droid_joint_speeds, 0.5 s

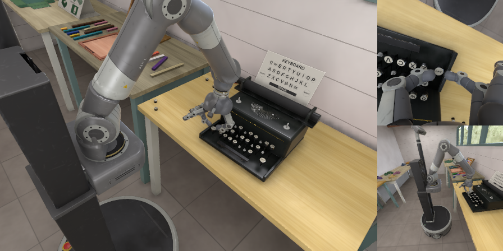R joints 34 25 25 120 -24 45 -122, 503 -80 61, -1 5 -100, -33 94 5, 19, tips 0 -23 158, 30 123 158, 0 20 160, -30 122 159. Torso joints 683. Base. Camera -136 -575 784, 52 53 -67, 74 -67 5

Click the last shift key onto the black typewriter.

[0.55, -0.11, 0.36, 0.37, 0.59, -0.77, -0.28, 0.99, 0.000, 0.007, 0.000, 0.000, 0.000, 0.000, 0.000, -0.011, 0.000, 0.000, 0.000, 0.000, 0.000, 0.000, 0.000, 0.000]
